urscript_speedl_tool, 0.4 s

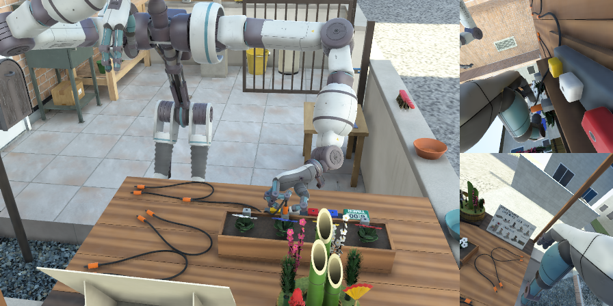R -310 360 1192, 0 100 -1, -19 -1 -98, 119, tips 21 -14 152, 30 130 154, 6 130 155. L 158 798 1042, -19 29 -94, 98 9 -17, 19, tips 24 -30 133, 26 -85 135, 9 -54 89. Camera 926, -1 50 87, 100 2 0

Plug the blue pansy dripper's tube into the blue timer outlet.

speedl(in_tool([0.000, 0.000, 0.000, 0.00, 0.00, 0.00]), a=5) # right
rq_move(0) # right
set_thumb([0.000, 0.000, 0.000]) # right
set_index([0.000, 0.000, 0.000]) # right
set_middle([0.000, 0.000, 0.000]) # right
speedl(in_tool([0.008, -0.004, -0.024, -0.03, 0.14, -0.09]), a=5) # left
rq_move(216) # left
set_thumb([0.001, -0.004, 0.000]) # left
set_index([0.000, 0.000, 0.000]) # left
set_middle([0.000, 0.001, 0.003]) # left
